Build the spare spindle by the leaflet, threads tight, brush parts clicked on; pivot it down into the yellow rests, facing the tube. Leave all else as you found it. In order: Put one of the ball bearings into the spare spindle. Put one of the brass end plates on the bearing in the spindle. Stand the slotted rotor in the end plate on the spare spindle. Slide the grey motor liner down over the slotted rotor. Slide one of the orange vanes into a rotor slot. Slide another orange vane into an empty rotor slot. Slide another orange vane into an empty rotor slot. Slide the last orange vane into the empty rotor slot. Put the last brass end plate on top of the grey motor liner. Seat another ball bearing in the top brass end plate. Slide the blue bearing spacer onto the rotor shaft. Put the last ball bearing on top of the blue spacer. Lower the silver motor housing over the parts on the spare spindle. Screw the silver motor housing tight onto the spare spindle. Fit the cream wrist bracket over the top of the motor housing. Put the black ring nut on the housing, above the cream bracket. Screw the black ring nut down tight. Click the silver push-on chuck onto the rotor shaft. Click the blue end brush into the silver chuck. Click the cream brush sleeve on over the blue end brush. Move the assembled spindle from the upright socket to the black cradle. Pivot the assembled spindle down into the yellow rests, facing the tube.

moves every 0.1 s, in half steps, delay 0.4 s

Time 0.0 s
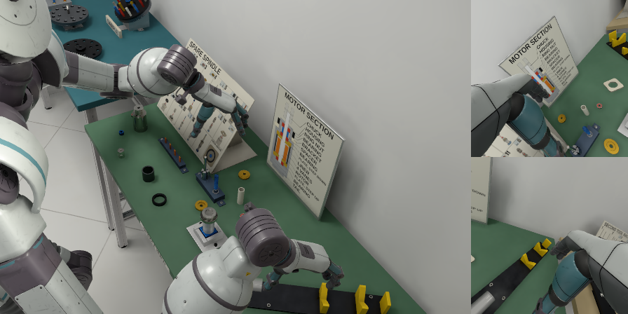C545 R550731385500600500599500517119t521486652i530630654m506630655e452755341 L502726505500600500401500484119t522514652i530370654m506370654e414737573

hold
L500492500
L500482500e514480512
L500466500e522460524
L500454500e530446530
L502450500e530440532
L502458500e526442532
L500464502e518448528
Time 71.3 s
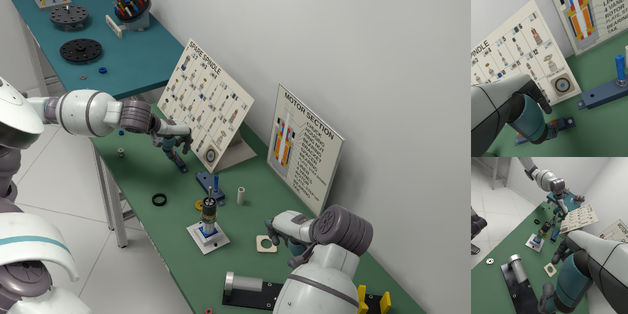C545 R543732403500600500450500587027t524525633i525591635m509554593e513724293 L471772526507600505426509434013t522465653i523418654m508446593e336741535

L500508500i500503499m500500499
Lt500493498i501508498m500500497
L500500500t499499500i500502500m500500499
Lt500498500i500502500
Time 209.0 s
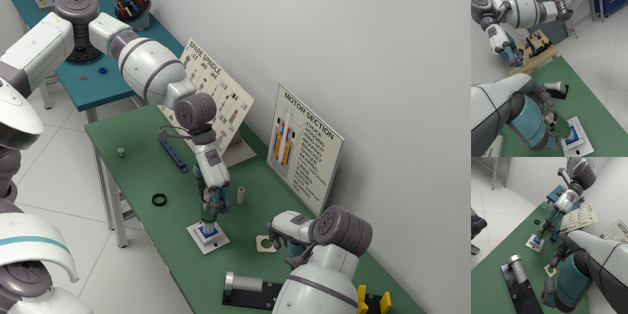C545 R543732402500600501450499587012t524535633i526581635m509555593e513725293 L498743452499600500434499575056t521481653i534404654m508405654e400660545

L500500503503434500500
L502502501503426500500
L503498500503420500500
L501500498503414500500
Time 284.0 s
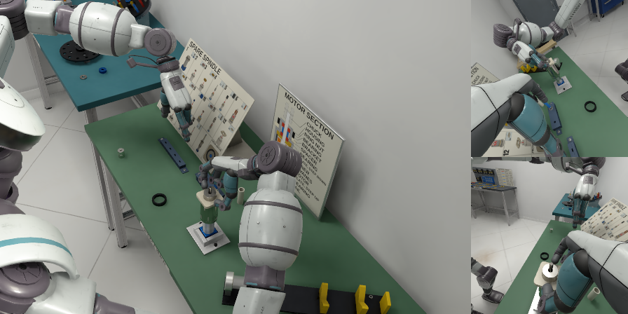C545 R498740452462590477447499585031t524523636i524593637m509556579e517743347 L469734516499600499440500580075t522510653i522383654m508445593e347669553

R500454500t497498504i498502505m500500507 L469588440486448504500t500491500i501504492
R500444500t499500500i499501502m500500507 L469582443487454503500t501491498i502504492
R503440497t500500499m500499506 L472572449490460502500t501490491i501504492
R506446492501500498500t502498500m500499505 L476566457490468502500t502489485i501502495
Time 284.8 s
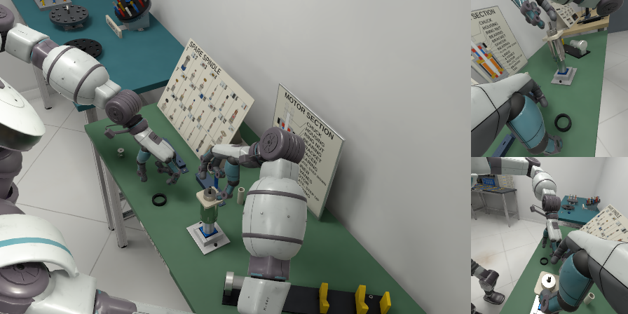C545 R498728452462590477447499585039t520517646i522600648m509555590e520738350 L456771490498598479403503523041t522487651i524405640m508445593e334679552

R574488411512502482500e502476403 L500502497500498500500t501498496i499500500m501500500
R582498404512502479500 L500500500i500499500
R583506403512504476500
R583514403512504476500
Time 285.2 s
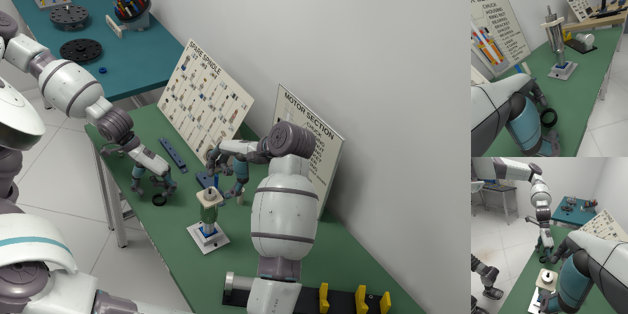C545 R505720445467592480447500585041t522515646i522600648m509554593e524729342 L454779485500597475401503511034t523480641i524406638m508445593e334684552

R578520406513502477500
R570528415511502481500
R559534429508502484500
R547538446505500488500
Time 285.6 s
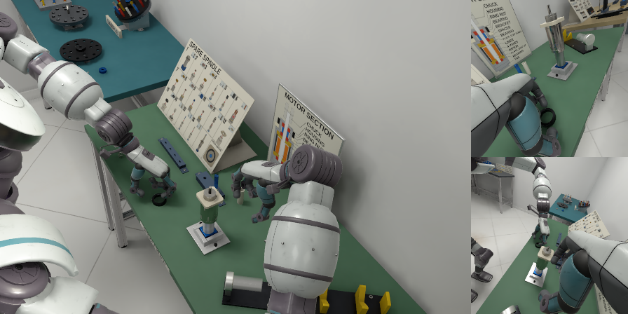C545 R522719425481598490449499586041t522515646i522600648m509554593e523725320 L454780484500597475401503510031t524478637i524406638m509445593e334684552

R533536463502500491500
R519532480
R508524491500500497500
hold
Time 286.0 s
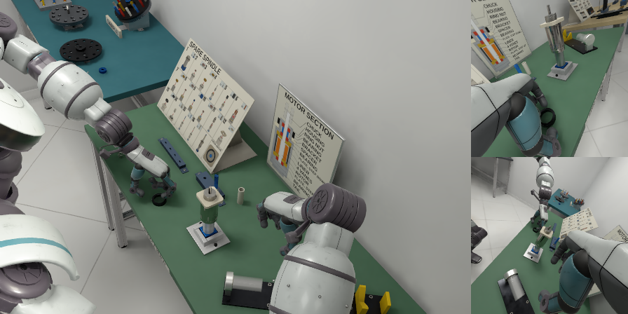C545 R538725408496600499450498587041t522515646i522600648m509554593e517725300 L453780484500597475401503510032t524478637i524406638m509445593e334684552

hold
R499500502
hold
hold
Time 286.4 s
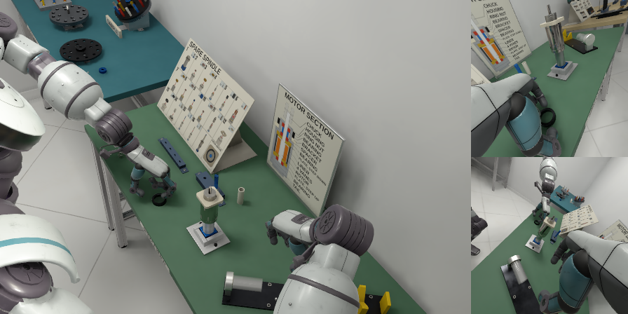C545 R543732402499600500450499587041t522515646i522600648m509554593e513726293 L454780484500597475401503510032t524478637i524406638m509445593e334684552

hold
L504502501
L509504502
L510506503
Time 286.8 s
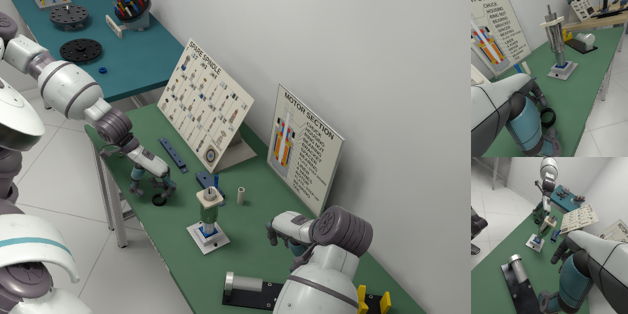C545 R543732402500600500450500587041t522515646i522600648m509554593e513726293 L454780484500597475401503510032t524478637i524406638m509445593e334684552

L509506502
L510504500
L510504500500498500500
L510506500
L509508502
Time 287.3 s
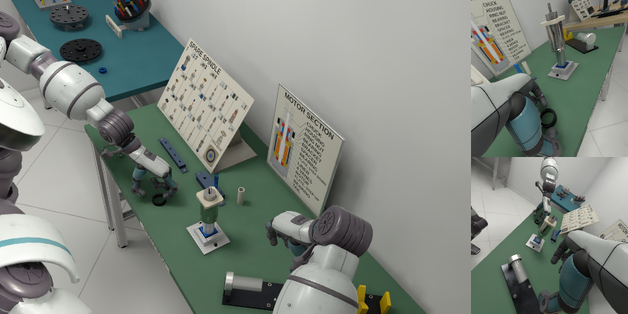C545 R543732402500600500450500587041t522515646i522600648m509554593e513726293 L455780485500597475401503510032t524478637i524406638m509445593e336685552

L506508502
L506510502
L504510501e512498502
L503510500
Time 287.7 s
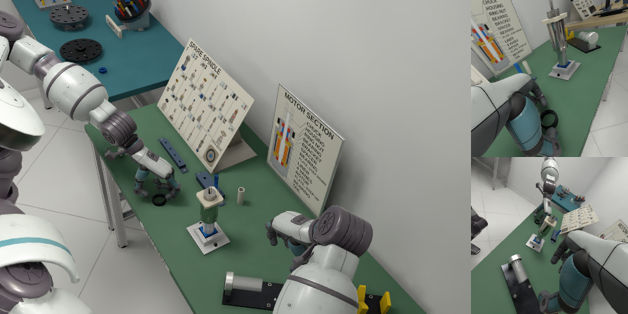C545 R543732402500600500450500587041t522515646i522600648m509554593e513726293 L457782485500597475400502509032t524478637i524406638m509445593e338685552

L501508498
L498508499
L500506500
L500506500
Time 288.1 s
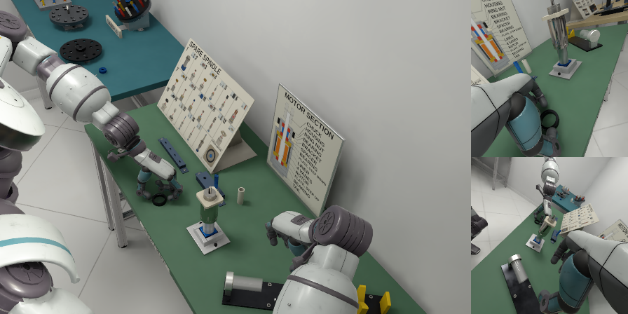C545 R543732402500600500450500587041t522515646i522600648m509554593e513726293 L458784485500597475400502509032t524478637i524406638m509445593e340686553

L500504500
L499504502
L500500500
hold
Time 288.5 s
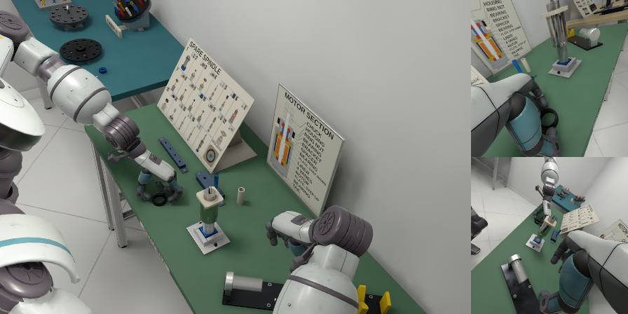C545 R543732402500600500450500587041t522515646i522600648m509554593e513726293 L458785485500597475400502509032t524478637i524406638m509445593e341686553

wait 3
Lt499501500
Lt500497496i501503497
L499498502t500496496i501505497
L499496502t501495497
Li500504500
L501500498t500498500i500505500
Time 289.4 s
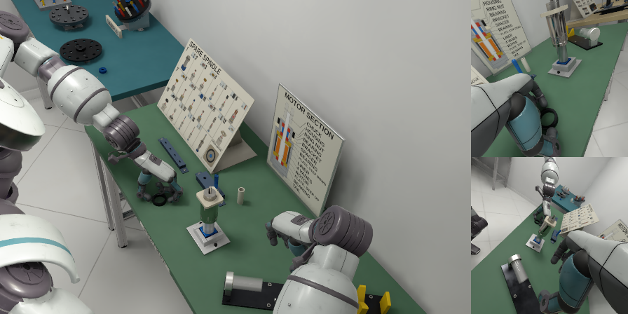C545 R543732402500600500450500587041t522515646i522600648m509554593e513726293 L458785485500597475400502509032t524478637i524406638m509445593e341686553

Li501505500
Li500501500
Lt500497499i500502499m500500499
Lt501495499i501504499m500501496
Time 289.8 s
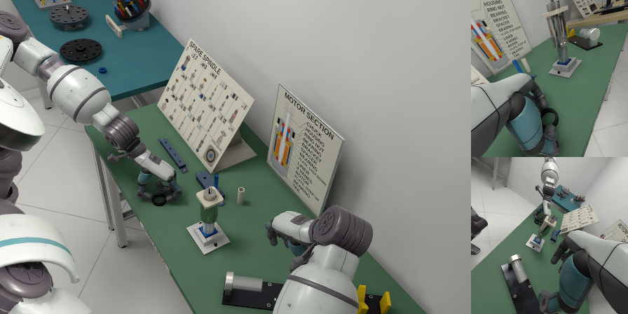C545 R543732402500600500450500587041t522515646i522600648m509554593e513726293 L458785485500597475400503509024t524473633i525412635m509445593e341686553

Lt501494498i501506498
Lm500500496
Lt500493498i501508498m500500496
Lt500495499i501506499m500500496
L500492500t500497499i501504499m500500496
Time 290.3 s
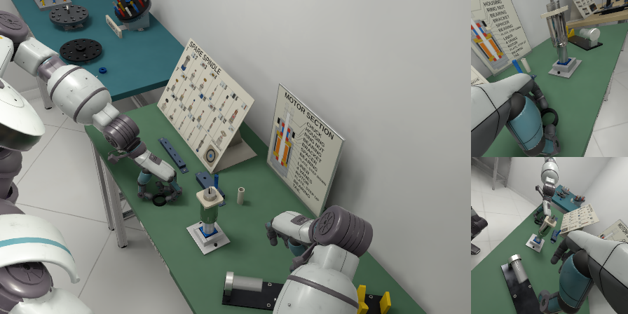C545 R543732402500600500450500587041t522515646i522600648m509554593e513726293 L458785485500597475400503509023t524472633i525413635m509445592e341686553

L500478500t500496499m500500496
L505454497t500497499
L513430490500502500500m500499498
L524410481500504500500e514464501
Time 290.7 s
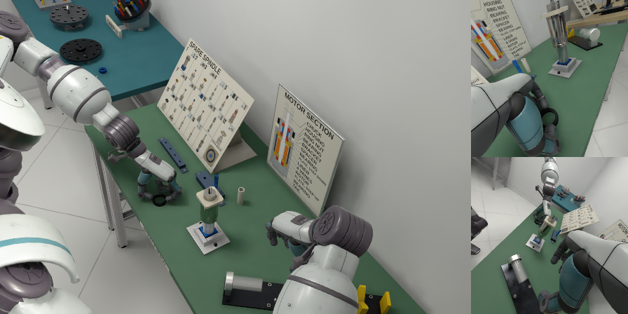C545 R543732402500600500450500587041t522515646i522600648m509554593e513726293 L458785485500597475400503509022t525472634i525413636m509446586e341686553

L535400470500506500500e533458504
L549396460500506500500e553458505
L557396453502508501500t500496498i500505498e571456505
L563396449500508500500t500495498m500500498e583448504
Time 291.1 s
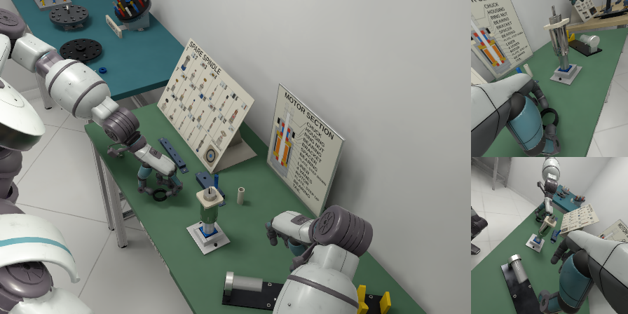C545 R543732402500600500450500587041t522515646i522600648m509554593e513726293 L460776484500597475400503509023t525472634i526413636m509446583e339683553

L567402444500508500500i500506498e589444499
L570408441500508500500m500500498e596446494
L571416439500508500500t500497499i501504499e598448488
L570426444498508499500m500500501e591454484
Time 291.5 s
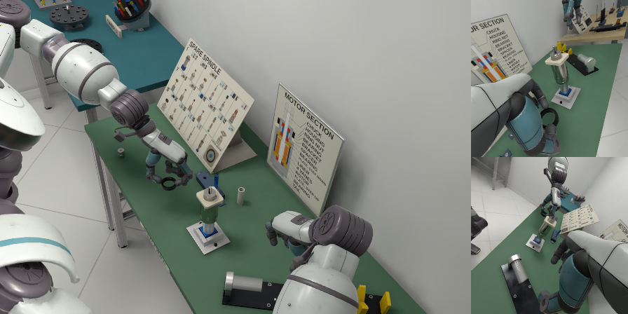C545 R543732402500600500450500587041t522515646i522600648m509554593e513725293 L469754476499597476401503514023t525472634i526413636m509445582e349674554

L563440449498506499500m500500502e583462481
L553458455498504499500e569470482
L543480463
L530504476
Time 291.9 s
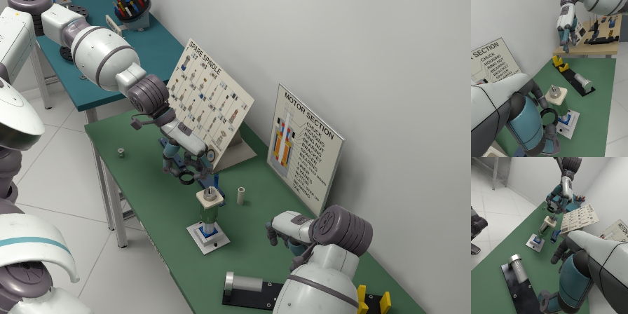C545 R543732402500600500450500587041t522515646i522600648m509554593e513725293 L483734464497597477402502520023t525472634i525413636m509445580e370662553

L516526487
L505538494
L500534500
L500524500500502500500
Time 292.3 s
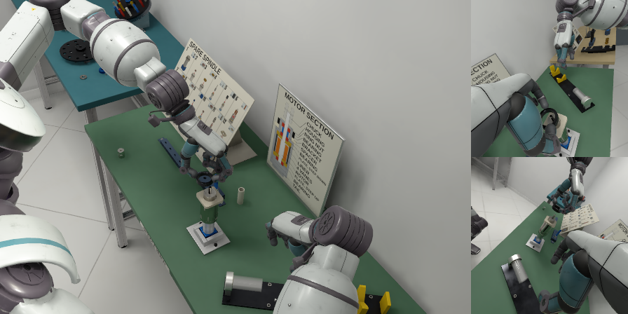C545 R543732402500600500450500586041t522515646i522600648m509554593e514726294 L495725454497597476403502523023t525472634i525413636m509445582e385655549

hold
L500502500500500500500
hold
hold
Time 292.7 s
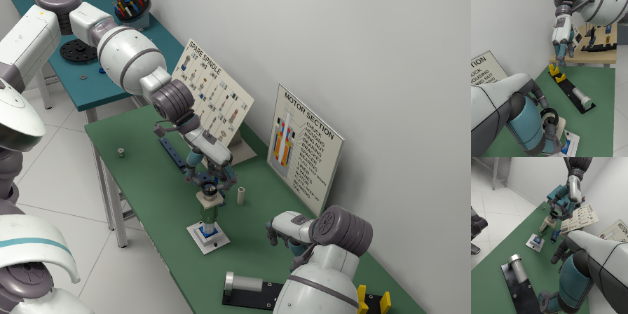C545 R543732402500600500450500587041t522515646i522600648m509554593e514726294 L497732452497597476403503523023t525472634i525413636m509445582e390659549

L500502503
L500506503501500498500e501498498
L503510503
L502510501500500497500
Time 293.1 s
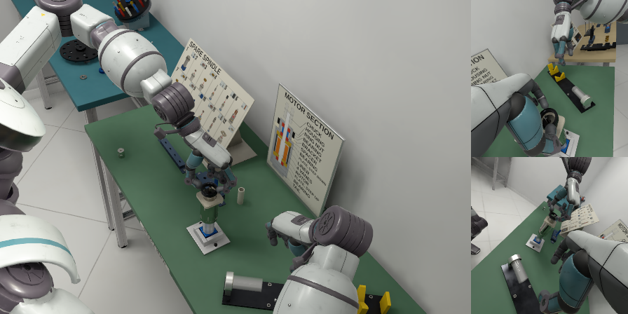C545 R543732402500600500450500587041t522515646i522600648m509554593e513726293 L497732452497597476403502524023t525472634i525413636m509445582e390660549

L500508503
L499506502
L500504500
L500504500
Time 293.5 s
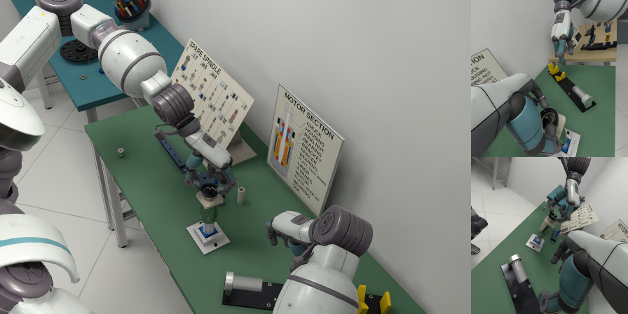C545 R543732402500600500450500587041t522515646i522600648m509554593e513725293 L498734453497597476403503524023t525472634i525413636m509445582e390660549

L500506500
L500510500
L500510500
L500506500
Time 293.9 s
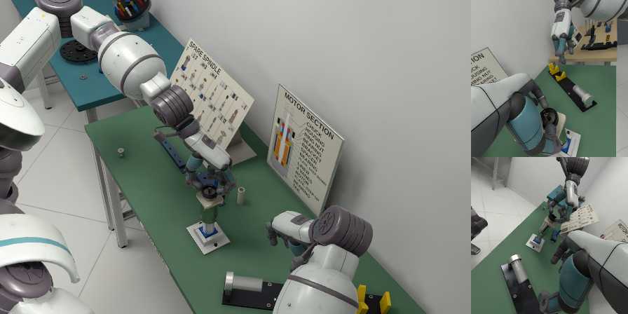C545 R543732402500600500450500587041t522515646i522600648m509554593e513726293 L498735453498597476403504524023t525472634i525413636m509445582e389661549

L500504500m500500501
L500504500
L500506500
L500506500
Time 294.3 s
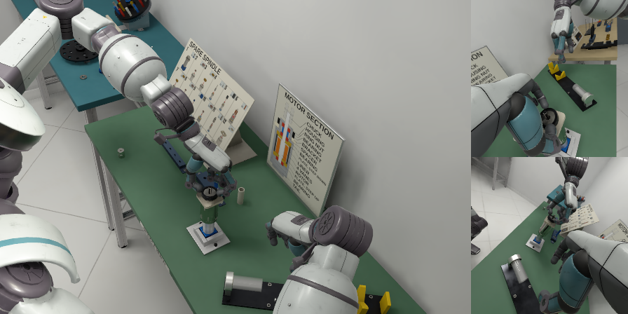C545 R543732402500600500450500587041t522515646i522600648m509554593e513726293 L498737453498597476403504524023t525472634i525413636m509445582e390662549

L500500500t500496498i500505498m500500499
Lm500500498
Lm500500497
hold
hold
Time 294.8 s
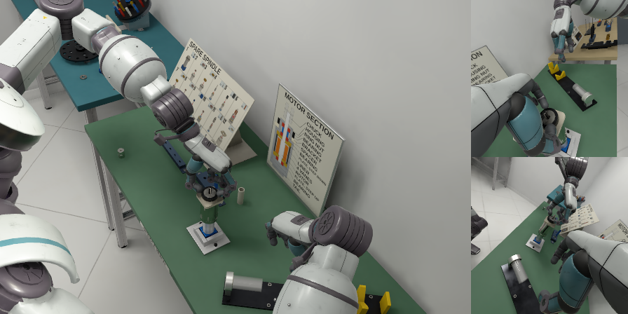C545 R543732402500600500450500587041t522515646i522600648m509554593e513726293 L498737453498597476403504524023t525472634i525413636m509445583e390663549

hold
L500500500500518500500t500497499i501504499
L502500501500538500500i501505499m500500501
L502500501500550500500i501505498
L503500500500552500500t500496499i501506498m500499500
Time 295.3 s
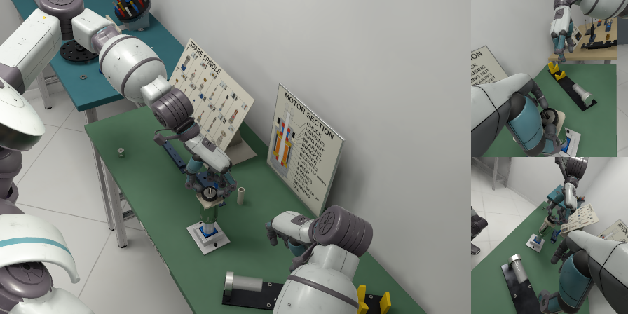C545 R543732402500600500450500587041t522515646i522600648m509554593e513726293 L498737453498597476403504524023t524472633i525413636m509445580e390663549

L501500498499552502500t500495498i501507497m500500499
L501500498499558502500t500494498i501508497
L501502498500568500500i501507497m500500499e554550485
L501502498500576500500i501508497
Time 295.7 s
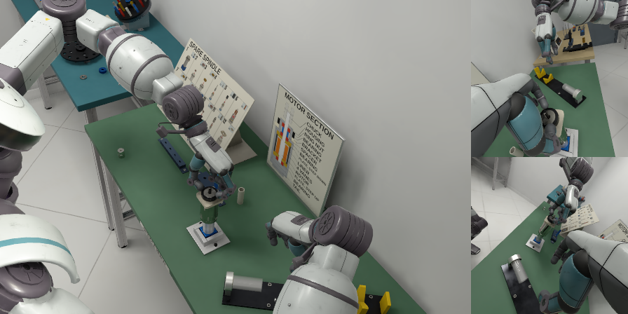C545 R543732402500600500450500587041t522515646i522600648m509554593e513726293 L498737453491597479416504554023t525472633i525413636m509445580e393666549

L501502498500572500500t500493498i501509497e569536474
L501502498499564502500
L500502500499552502500e560512472
L500502500500538500500
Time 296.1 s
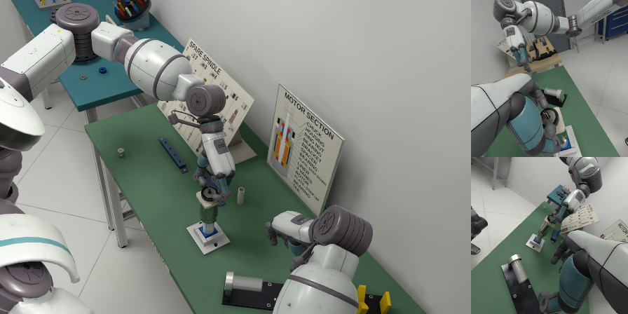C545 R543732402500600500450500587041t522515646i522600648m509554593e513725293 L497737453483597484444504583023t525472633i525412636m509444579e399674547

L498502499502520501500
Lt500495499i501507498m500500499
Lt500496499i501506498
Lt500495499i501507498
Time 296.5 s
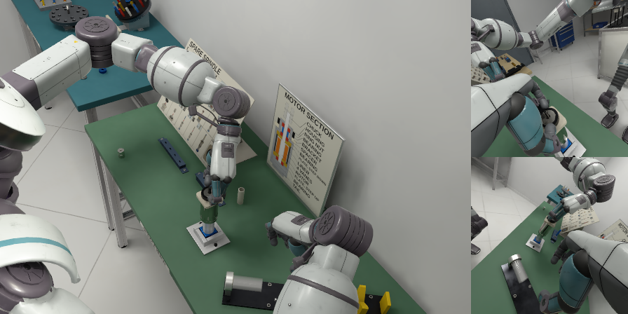C545 R543732402500600500450500587041t522515646i522600648m509554593e513725293 L498737453478597492485505599023t525471633i525412636m509444579e413680542

Lt500496499i501506498
Lt500499500i500502500
L499502502501498498500t500501500i500499500
L499502502501496498500
L499502502500492500500t500502500i500499500
L499502502500478500500t500502500i500498500
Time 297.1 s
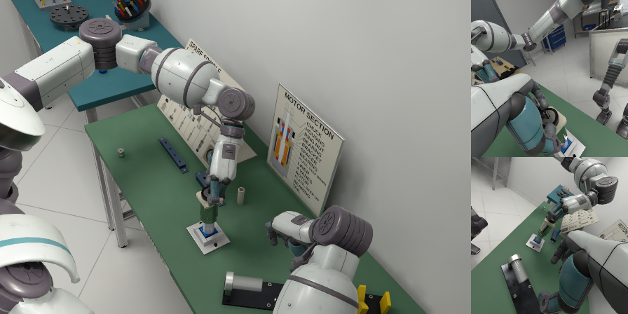C545 R543732402500600500450500587041t522515646i522600648m509554593e513726293 L498737453477597494490504599023t524471633i525412636m509444578e416680540

L499502502501460498500t500504500i499496500
L497502503504438495500i499495500e429474532
L497500503502420494500i499496500m500500502
L499498502502422494500i500499500m500501507e426448527
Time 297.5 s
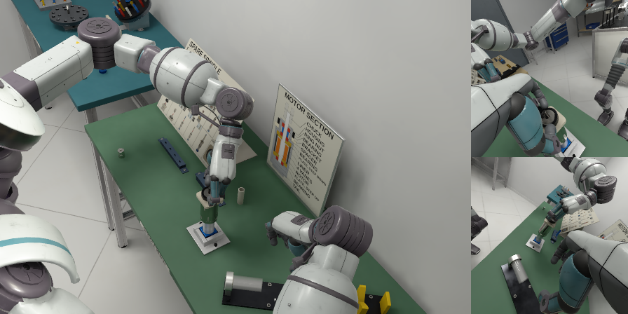C545 R543732402500600500450500587041t522515646i522600648m509554593e513726293 L497737453477597493485504599024t524473633i525411636m509444578e415680541

L497500500502434494500m500502509
L500500500504440495500m500502509e460438508
L500498500503442497500m499500507
L497498497503446497500m499499505e477458502
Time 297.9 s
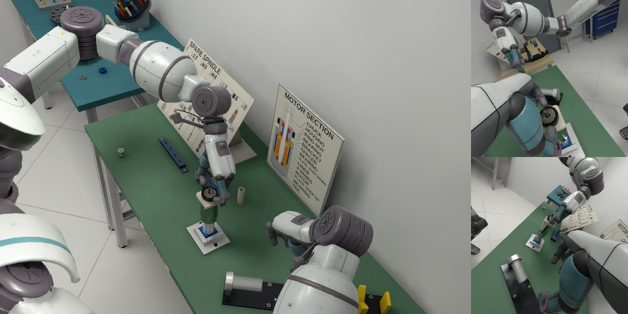C545 R543732402500600500450499587041t522515646i522600648m509554593e513725293 L498738453484598486442502581030t524476633i524406636m509444579e402675546

L496502499503448497500e486506504
L497502500504446498500m500500502e492530509
L499500502504442498500
L498502499506438499500
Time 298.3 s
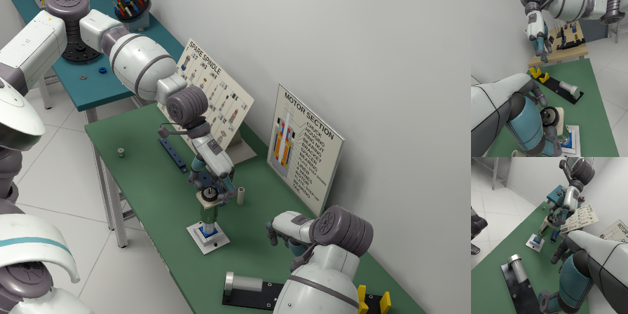C545 R543732402500600500450499587041t522515646i522600648m509554593e513725293 L498739453492598483413501549029t524476633i524407636m509446590e394663548

L500500497506432499500
L500500497506422499500e561502480
Re500500500 L500500497503414500500
L498498496503410500500e602494455
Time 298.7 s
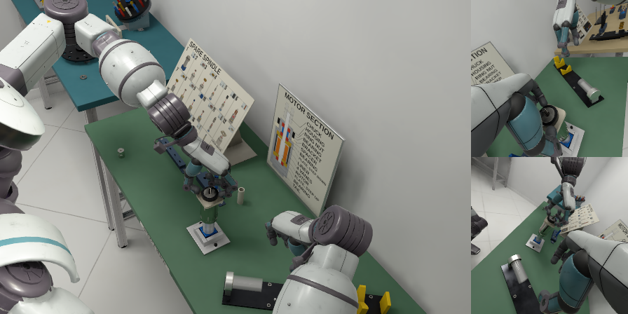C545 R543732403500600500450500587041t522515646i522600648m509554593e513726293 L497739454500599484400501510029t524476633i524407636m508446593e392666549

L497506495504408501500
L501494496506408502500e620496433
L498502493505412504500e614488428
L499498494506418502500e601446425
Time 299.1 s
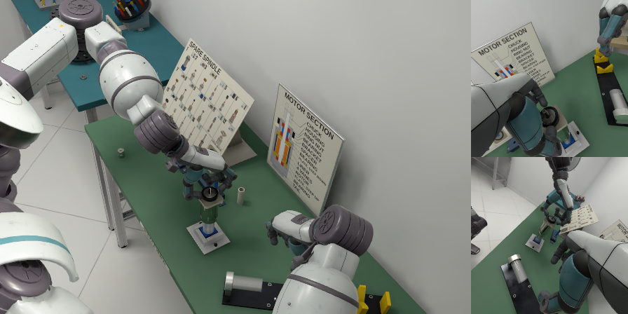C545 R543732402500600500450500587041t522515646i522600648m509554593e513724293 L497739453508599487412501453029t524476633i524407636m508446593e403668545

L501496496506432502500e580424426
L501498496503450503500e555434439
L501498498503462503500e538448454
L500498500503466503500e530450460
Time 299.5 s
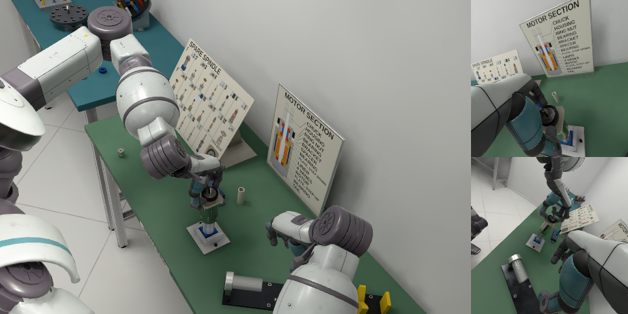C545 R543732402500600500450500587041t522515646i522600648m509554593e513726293 L497739453514599495459501409029t524476633i524407636m508446593e425668534

L500500500500474503500e521462468
L501498498502486501500
hold
hold
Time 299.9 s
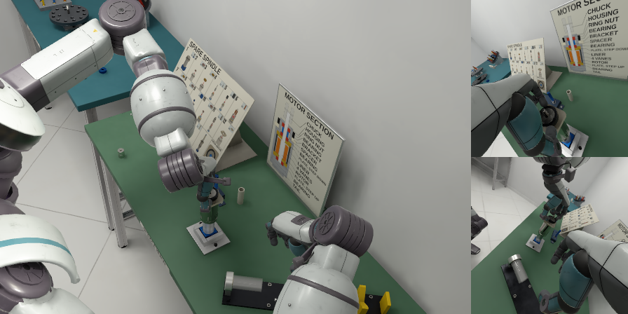C545 R543732402500600500450500587041t522515646i522600648m509554593e513725293 L497739453514599502497502400029t524476633i524407636m508446593e439653519

hold
L500500500500502500500t500497500i501503499e498484496
L500500500500504500500t500495500i501505499e495474496
L501498498500504500500e498470490
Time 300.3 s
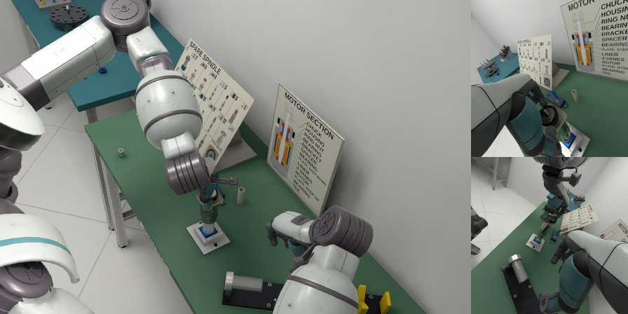C545 R543732402500600500450500587041t522515646i522600648m509554593e513725293 L497739453514599503503503400029t524476633i524407636m508446593e441650517

L500498500500504500500t499496500i500505500e496470492
L500500500499504502500t500499499i500502499
L500500500499504502500t500497499i500504499m500500497
L500500500500504500500t501494498i501507497m500501496
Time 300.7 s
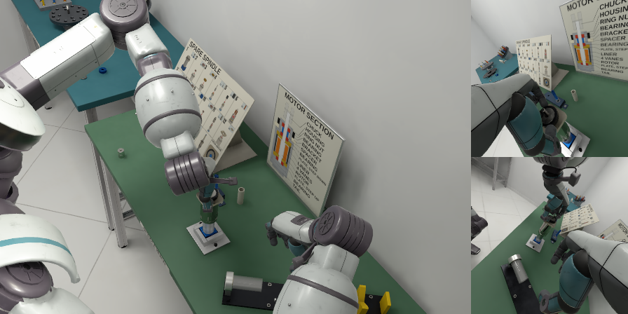C545 R543732402500600500450500587041t522515646i522600648m509554593e513726293 L497739453514599503501503400025t524473633i525410635m508446593e440648516

L500500500500506500500
L500500500498520499500t500492498i501508498m500500496
L499500502498540499500m500500496
L499498504498562499500m501500496
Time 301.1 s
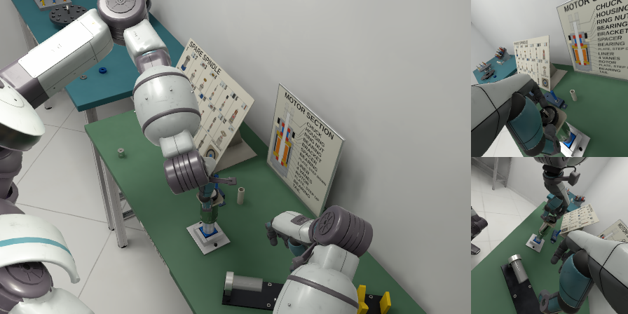C545 R543732402500600500450500587041t522515646i522600648m509554593e513726293 L497739453514599502498503400023t524472633i525411635m508446590e440644515

L500500503498580499500m501500496
L500500503500590497500m500500496
L502498504500592497500e398508574
L502498504497590497500m500499497e393508567
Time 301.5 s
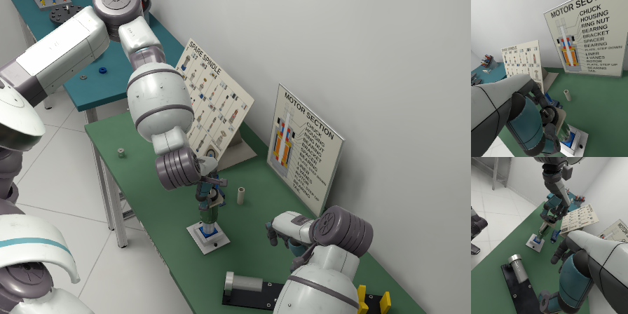C545 R543732402500600500450499587041t522515646i522600648m509554593e513726293 L497739453514599499477502403022t524472633i525412635m508446586e436643519

L503498503497590497500
L503498503497590497500e402508549
L503500503496586499500t501493498m500499498
L503498500496576499500e443484518
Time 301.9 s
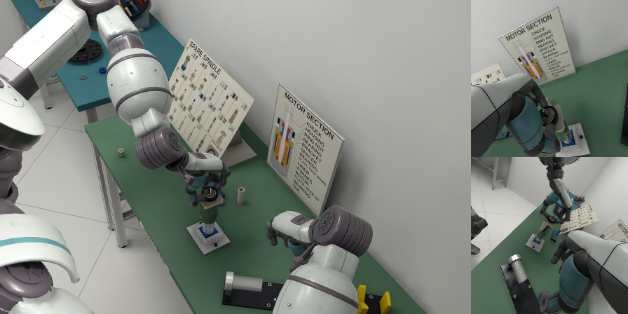C545 R543732402500600500450499587041t522515646i522600648m509554593e513726293 L497739453510599492423503436022t524471633i525412635m509446582e419644532

L503498500496564499500
L503498500496558499500e486462491
L503498500496550499500
L504498501498544499500e502486494
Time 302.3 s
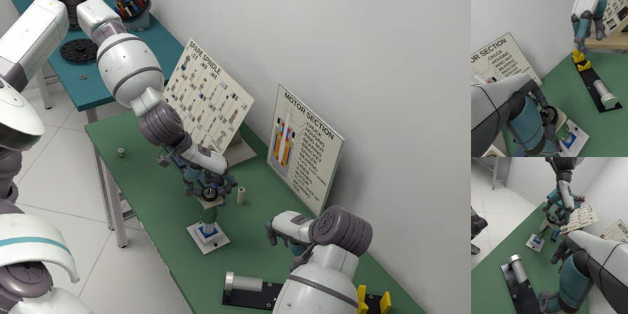C545 R543732402500600500450500587041t522515646i522600648m509554593e513726293 L498739453502599488400502495023t524471633i525412635m509445579e401644541

L504498501498540499500e498530512
L503498500498540499500e494568526
L503498500500542500500e497596532
L502500501500548500500
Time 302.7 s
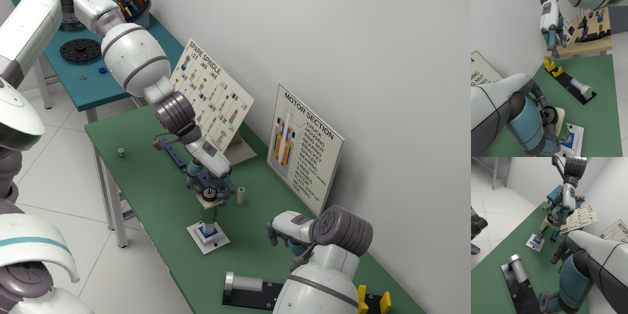C545 R543732402500600500450500587041t522515646i522600648m509554593e513725293 L498739453497599487406502535023t524471633i525412635m509444578e398637540

L503500500499554502500
L501500498499558502500
L501500498499564502500
L503500500500568500500e554554485
